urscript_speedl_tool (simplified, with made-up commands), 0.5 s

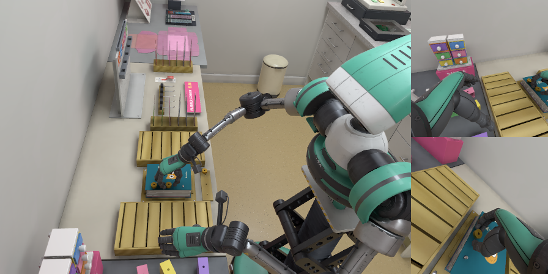R -56 965 823, 1 100 1, -99 1 -16, 27, tips 14 27 124, 23 68 125, 6 69 125, -10 40 59, -22 40 53. L 6 830 526, -10 83 55, 99 1 16, 96, tips 15 12 123, 21 -106 124, 4 -106 125, -13 -107 122, -28 -104 102. Base. Camera 1001, 6 65 75, 100 -9 0

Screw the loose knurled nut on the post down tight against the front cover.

right: speedl(in_tool([-0.004, 0.000, 0.000, 0.02, -0.01, -1.71]), a=5)
right: rq_move(180)
right: set_thumb([0.002, 0.001, 0.000])
right: set_index([0.000, -0.001, 0.001])
right: set_middle([0.002, -0.002, 0.000])
right: set_ring([0.000, -0.001, 0.008])
right: set_little([0.000, 0.000, 0.008])
left: speedl(in_tool([0.000, 0.000, 0.000, 0.00, 0.00, 0.00]), a=5)
left: rq_move(0)
left: set_thumb([0.000, 0.000, 0.000])
left: set_index([0.000, 0.000, 0.000])
left: set_middle([0.000, 0.000, 0.000])
left: set_ring([0.000, 0.000, 0.000])
left: set_little([0.000, 0.000, 0.000])
set_base([0.000, 0.000, 0.000])
